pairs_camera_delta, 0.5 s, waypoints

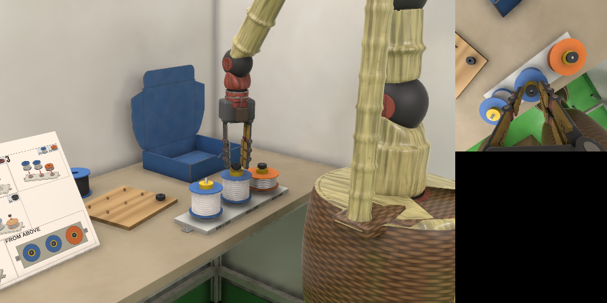R 24 27 1424, -1 95 30, 96 -8 28, 37. Base. Camera 596, 1 -95 -30

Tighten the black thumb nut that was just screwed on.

position x=+0 y=+0 z=+0 rotation rx=+0.0 ry=+0.1 rz=+0.0 grip=-22 | base forward=+0 left=+0 turn_left=+0.0
